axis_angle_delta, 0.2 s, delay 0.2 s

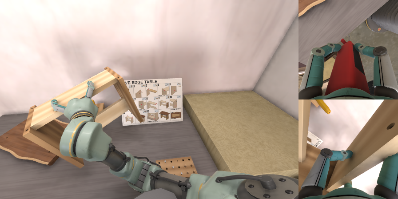R 564 19 1219, 99 1 -15, 13 31 94, 86, tips 0 4 133, 75 36 144, -58 33 148. L 457 346 1087, 0 -1 -100, -51 -86 1, 39, tips 0 25 145, 21 -16 146, -30 -10 145. Base. Head -27 36. Camera 107 -37 1493, 72 -37 -59, -46 -89 0

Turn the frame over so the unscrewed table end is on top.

right position: 3.2 -1.0 9.1; rotation: -0.57 -0.69 -0.45 4.1; gripper: 9.3; thumb: 0.0 2.0 -2.1; index: -0.2 -0.7 0.1; middle: 0.1 -0.6 0.1
left position: -0.1 5.6 1.3; rotation: 0.96 0.28 0.01 0.1; gripper: 2.5; thumb: -0.1 -3.1 -1.8; index: -3.9 2.2 -3.1; middle: 4.6 2.4 -3.7
base: 0.0 0.0 0.0
